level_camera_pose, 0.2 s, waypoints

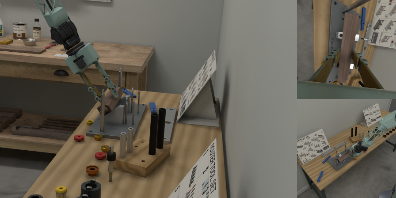R -140 603 1887, 59 80 -7, 79 -60 -10, 49. Camera 1558, 2 30 95, 100 -6 0
R465651722559580493579440490049

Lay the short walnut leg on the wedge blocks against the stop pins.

R466652722560580493579440490039
